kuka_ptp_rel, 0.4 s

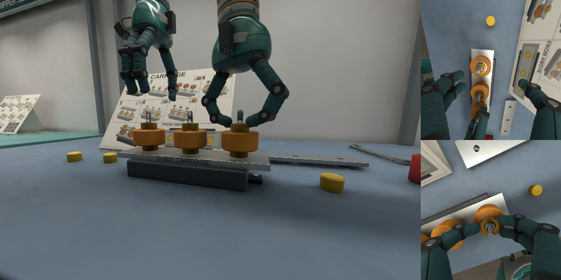R joints 127 34 -72 97 -77 98 21, 424 44 87, -2 -6 -100, -33 -94 6, 28, tips 0 -25 129, 12 19 131, -12 20 131. L joints 126 79 -70 111 -67 101 64, 454 213 157, 0 0 -100, 100 1 0, 94, tips 0 58 145, 12 -54 147, -12 -53 146. Torso joints 369. Base. Camera 182 25 100, 95 27 -14, 27 -96 0

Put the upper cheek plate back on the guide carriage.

R: PTP_REL {A1 3.55, A2 7.37, A3 2.58, A4 2.60, A5 5.53, A6 3.22, A7 -2.31}
R: GRIP(47.5)
R: SET_thumb({thumb_x 0.0, thumb_y -4.8, thumb_z 1.0})
R: SET_index({index_x 0.0, index_y 6.1, index_z 0.5})
R: SET_middle({middle_x 0.0, middle_y 7.0, middle_z 0.9})
L: PTP_REL {A1 1.83, A2 -16.24, A3 -1.98, A4 -9.93, A5 -3.17, A6 -1.34, A7 5.75}
L: GRIP(69.3)
L: SET_thumb({thumb_x 0.0, thumb_y -9.4, thumb_z -0.3})
L: SET_index({index_x 0.0, index_y 13.1, index_z -0.3})
L: SET_middle({middle_x 0.0, middle_y 7.6, middle_z -0.4})
SET_torso({t1 0.9})
